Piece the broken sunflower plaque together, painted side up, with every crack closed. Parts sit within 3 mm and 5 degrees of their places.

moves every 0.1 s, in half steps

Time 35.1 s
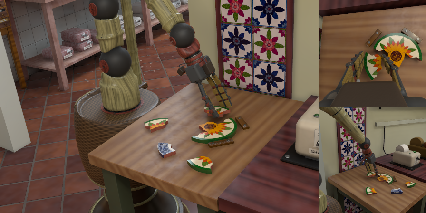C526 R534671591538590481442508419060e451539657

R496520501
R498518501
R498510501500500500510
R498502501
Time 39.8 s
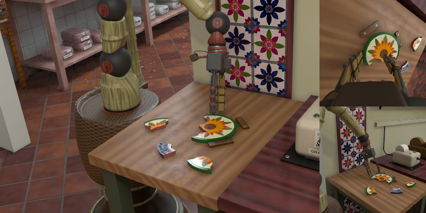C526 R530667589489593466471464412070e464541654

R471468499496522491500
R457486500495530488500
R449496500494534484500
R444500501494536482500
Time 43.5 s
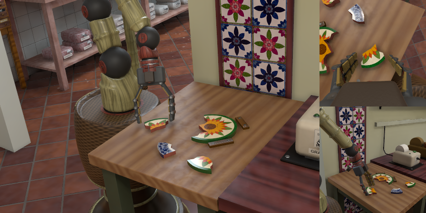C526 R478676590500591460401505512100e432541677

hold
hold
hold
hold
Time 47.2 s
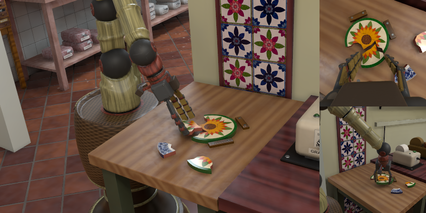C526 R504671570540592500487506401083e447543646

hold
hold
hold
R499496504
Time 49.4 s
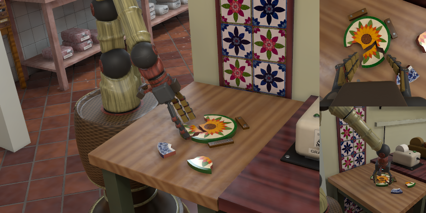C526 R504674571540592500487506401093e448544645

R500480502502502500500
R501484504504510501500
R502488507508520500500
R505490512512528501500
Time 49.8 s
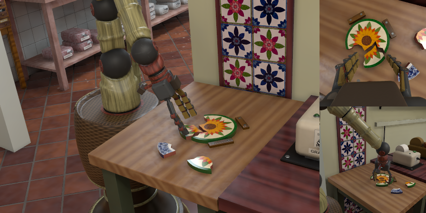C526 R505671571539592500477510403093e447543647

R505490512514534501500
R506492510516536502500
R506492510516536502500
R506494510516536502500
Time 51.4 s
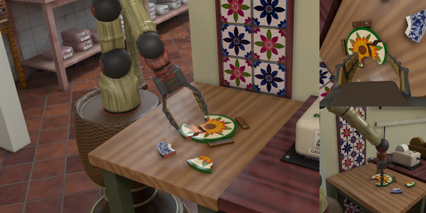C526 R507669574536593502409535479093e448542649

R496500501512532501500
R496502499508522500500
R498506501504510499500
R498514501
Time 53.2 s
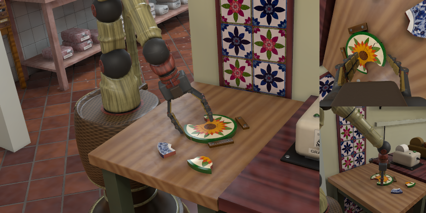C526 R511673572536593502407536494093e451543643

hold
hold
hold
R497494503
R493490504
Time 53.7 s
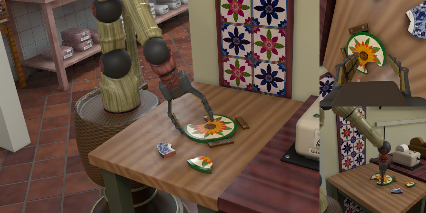C526 R512673572536593502407536494093e451543643

R491470504
R492452500500500500484
R496450483494494501500
R499464463488488499500
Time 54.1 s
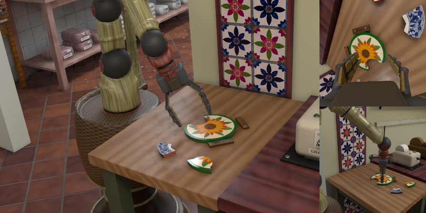C526 R510665571536593501407536492093e449542647

R503484437482482498500
R503498417476478498500
R503504408471474499500
R502502406471474501500
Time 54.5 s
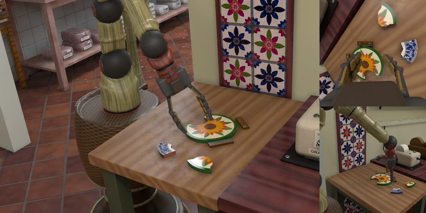C526 R511664555537593493410534473077e451543640

R502502406470476503500
R502504404470476507500
R504510404469476509500
R504516406471478511500
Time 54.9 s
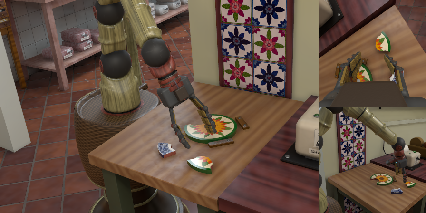C526 R512666535536592481416523451077e454547630

R503520420472480512500
R503518437477482511500
R500512465484488506500
R499506487
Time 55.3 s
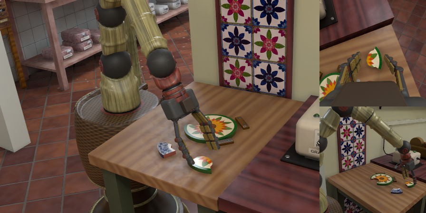C526 R513670521532591472422509439077e457551623

hold
hold
hold
hold
hold
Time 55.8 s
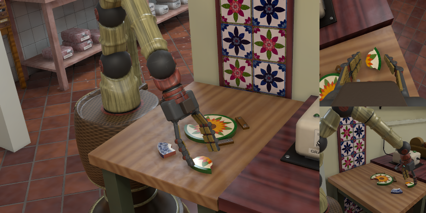C526 R512670521532590471422508438077e457551622

R501500502
R501504502498500501500
R501514504
R501520504
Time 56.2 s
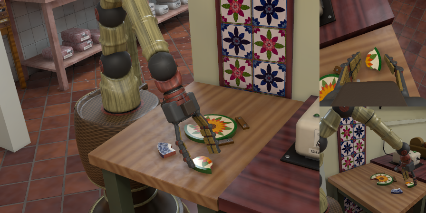C526 R513673521531590471422507438077e458552622

R499518504
R500508502
R500500502
hold
R500498502500498500477
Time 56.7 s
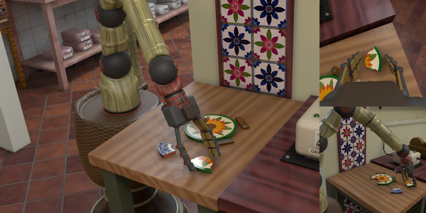C526 R513675521532590471422507438077e458552621

hold
hold
hold
hold
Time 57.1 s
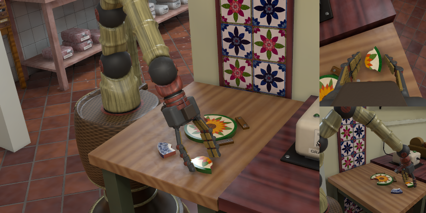C526 R513675521532590471422507438075e458553620

hold
hold
hold
R499496504
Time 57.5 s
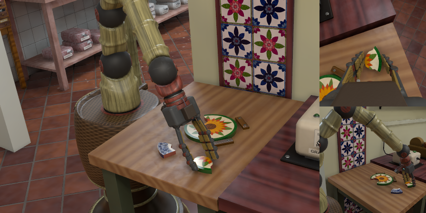C526 R513675521532590471422507438058e458553620

hold
R499494504500500500495
R500488502
R500478502500502500500
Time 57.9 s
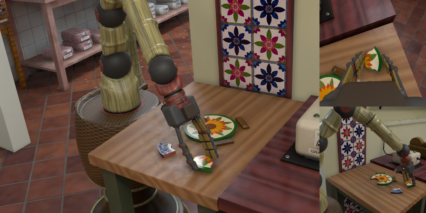C526 R513674521532590471422507438058e458552621

R499458506500504500500
R499446512498508500500
R500452527498520500500
R500470543500530500500
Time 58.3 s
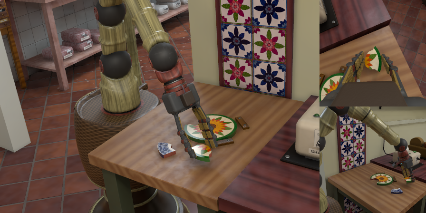C526 R513666525529590467416507446058e457549627

R499486555500536500500
R499494557500538500500
R498496559502540500500
R499498557502540500500
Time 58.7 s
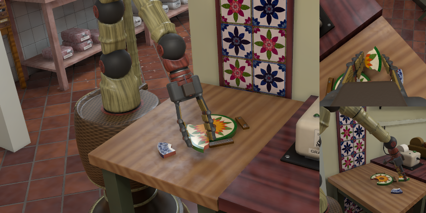C526 R513665536519590461405507471058e456545637

R496496559500540500500
R496498559500540500500
R498496559500540498500
R499498557502540499500
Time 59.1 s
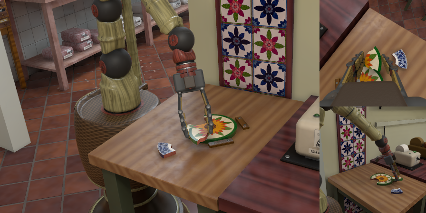C526 R512665548508590457400508498058e455544645

R497496557502540500500
R497496557500538500500
R496498559500538500500
R496498559500540498500
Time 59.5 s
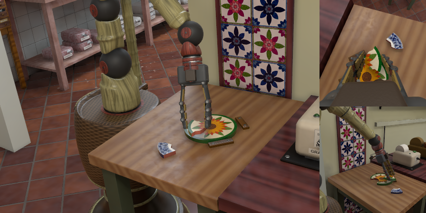C526 R512665559496590456404508525058e455543651

R497496557500540500500e512498509
R497498557502540500500e513498505
R497498557502540500500e515500506
R497500557502540499500e513502505
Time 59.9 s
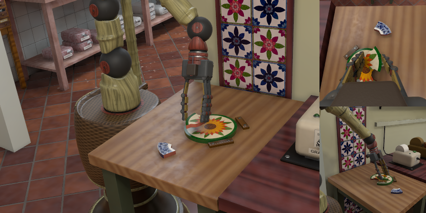C526 R511665571484590459415508551058e456543653

R496498559500538498500e513502505
R496500559500538500500e516502502
R496506559502540500500e523504497
R499514555502540500500e526506494
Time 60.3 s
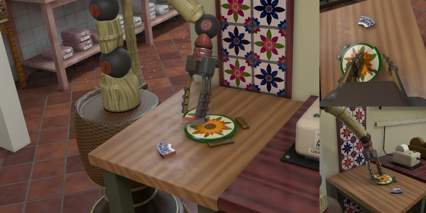C526 R511666583473590465432508573058e459543654

R499520547502536499500e527508492
R497520540500530498500e527508492
R496514524500520498500
R496506509
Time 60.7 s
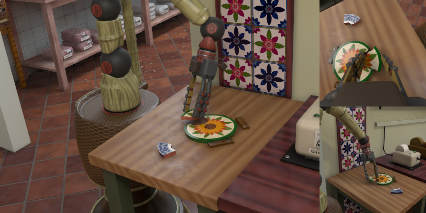C526 R511670590468590470446509584058e462544654

R498502501502502500500
hold
hold
hold
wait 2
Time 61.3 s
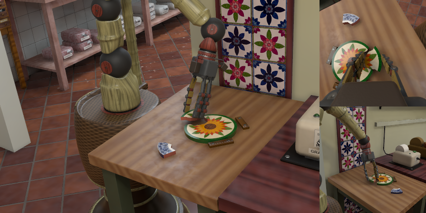C526 R511671590467590471447508584058e463544653

R496498499
R497498497
hold
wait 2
R494500499
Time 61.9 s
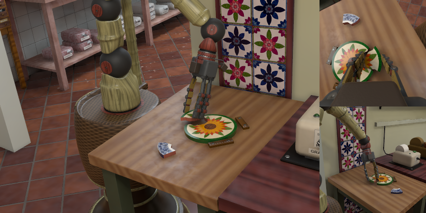C526 R511671590467590471446508584058e463544653

R490504498
R490514498
R494518499
R498518500
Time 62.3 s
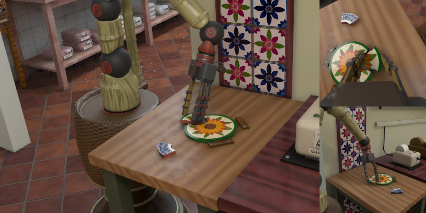C526 R510674589467590471446508584058e464545652

R498510500500498500510
hold
hold
hold
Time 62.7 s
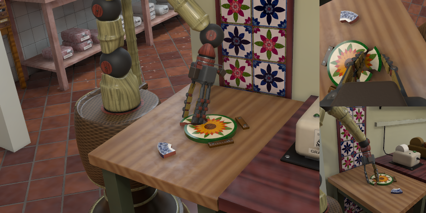C526 R510675589467590470446508584058e465545652

hold
hold
R498498500500500498500
R498498501499498494500
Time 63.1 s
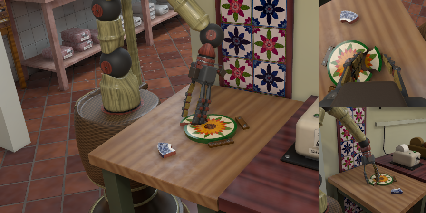C526 R510675589468590470446508584068e465545652

R498496501500496490500
R498492501501492480500
R498490501503488470500
R495490503502486466500
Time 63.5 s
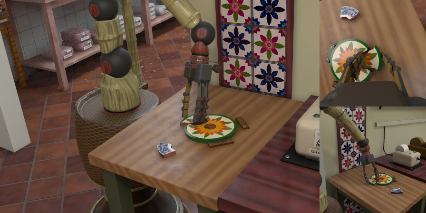C526 R510675589481594470443515581068e456543656

R495490505503486464500
R495492503503486464500
R495492503502486466500
R496492501502486467500
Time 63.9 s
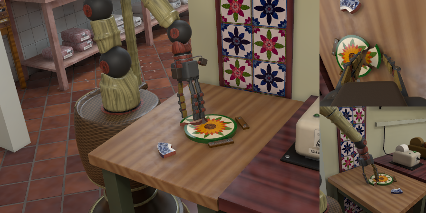C526 R509674590508595471440528575068e444541664

R496492501501488471500
R499492496500494482500
R503496495
R511498490500498498500
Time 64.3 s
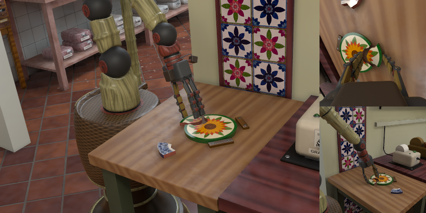C526 R509673590523593472441536572068e440541667

R514498485
R512498482500500500500
R512498484
R509498490
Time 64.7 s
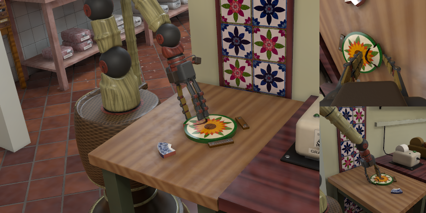C526 R512673587523593473440536572068e443541664

R505496495
R500496498
hold
hold
R500498500
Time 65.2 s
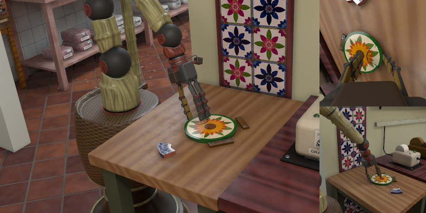C526 R513673586523593472440536572068e443541663

hold
R502498499
hold
hold
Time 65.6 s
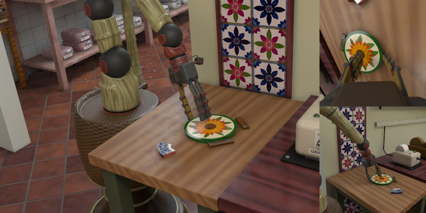C526 R514673586523593472440536572068e444541663

hold
R495496503
R495492505500500500540
R492476506500500500540
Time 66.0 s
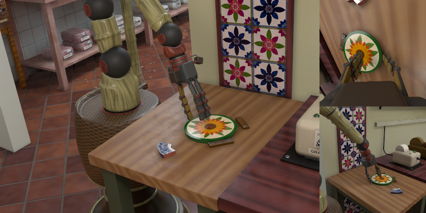C526 R513672586523593472440536572068e443541664

R492458508500500500540
R487434511500500500540
R484418517500500500540
R468410531500500500540
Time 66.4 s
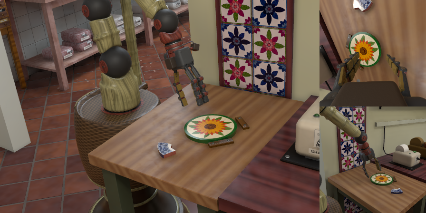C526 R511659589523593472440536571092e436540672

R453416549500500500540
R445438557500500500535
R448464555
R462484538
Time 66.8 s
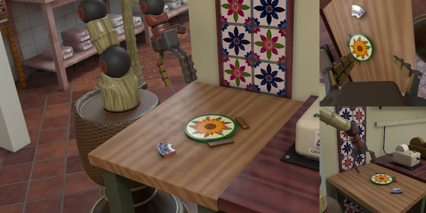C526 R500648600524593471440537571127e420543688

R478494522
hold
R496500501502500500500
hold
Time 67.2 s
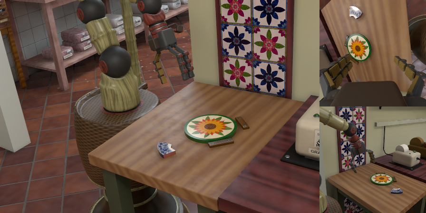C526 R499648602523593472440536572132e418544691

hold
hold
hold
hold
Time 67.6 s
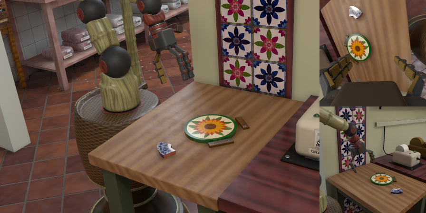C526 R499648602523593472440536572132e418544691

hold
hold
hold
hold
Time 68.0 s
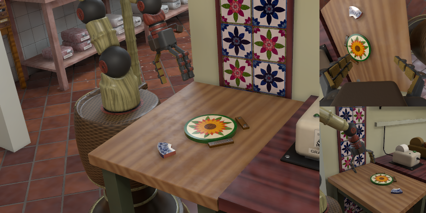C526 R499648602523593472440536572132e418544691

done
